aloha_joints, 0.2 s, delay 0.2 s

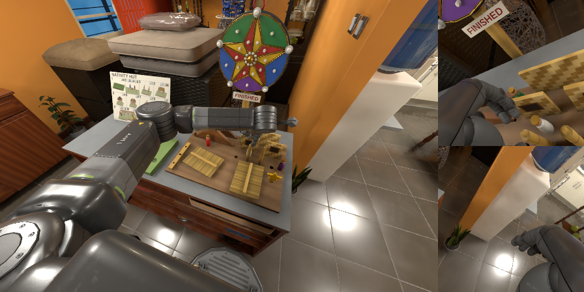R joints 7 117 24 108 -76 77 -143, 382 -398 461, 0 0 -100, 98 -17 0, 96, tips 15 -12 123, 21 106 124, 4 106 125, -13 107 122, -28 104 102. L joints 83 18 -87 90 43 -93 93, 549 49 160, 3 1 -100, -93 -38 -3, 32, tips 15 -23 125, 24 -70 126, 7 -70 125, -10 -40 66, -21 -39 60. Torso joints 337. Base. Head 20 46. Camera 74 25 609, 64 24 -73, 34 -94 -1
[1.442, 0.316, -1.526, 1.579, 0.758, -1.615, 1.630, 0.33, 0.015, -0.023, 0.125, 0.024, -0.070, 0.126, 0.007, -0.070, 0.125, -0.010, -0.040, 0.066, -0.021, -0.039, 0.060, 0.123, 2.046, 0.412, 1.879, -1.320, 1.347, -2.499, 1.00, 0.015, -0.012, 0.123, 0.021, 0.106, 0.124, 0.004, 0.106, 0.125, -0.013, 0.107, 0.122, -0.028, 0.104, 0.102, 0.337, 0.000, 0.000, 0.000, 0.349, 0.804]

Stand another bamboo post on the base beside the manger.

[1.383, 0.308, -1.553, 1.555, 0.702, -1.571, 1.651, 0.33, 0.015, -0.024, 0.125, 0.024, -0.070, 0.126, 0.007, -0.069, 0.125, -0.010, -0.040, 0.066, -0.022, -0.039, 0.059, 0.123, 2.046, 0.412, 1.879, -1.320, 1.347, -2.499, 1.00, 0.015, -0.012, 0.123, 0.021, 0.106, 0.124, 0.004, 0.106, 0.125, -0.013, 0.107, 0.122, -0.028, 0.104, 0.102, 0.337, 0.000, 0.000, 0.000, 0.348, 0.803]
